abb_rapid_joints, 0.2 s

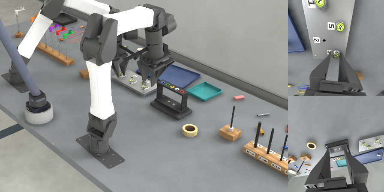R joints 10 -3 97 76 91 10, 308 -255 160, 16 0 -99, 1 100 0, 42. L joints 31 34 80 65 90 117, 415 43 32, 1 0 -100, -100 7 -1, 27. Camera -579 -1245 885, 57 65 -51, 76 -65 3
T_ROB_R: MoveAbsJ [9.6,-2.7,97.4,76.2,91.4,9.8], vmax, fine, tool0;
T_ROB_R: g_MoveTo 42.1;
T_ROB_L: MoveAbsJ [30.9,34.1,80.4,65.2,90.3,116.8], vmax, fine, tool0;
T_ROB_L: g_MoveTo 26.8;

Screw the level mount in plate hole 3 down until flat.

T_ROB_L: MoveAbsJ [30.9,34.1,80.4,65.3,90.2,117.0], vmax, fine, tool0;
T_ROB_L: g_MoveTo 16.7;
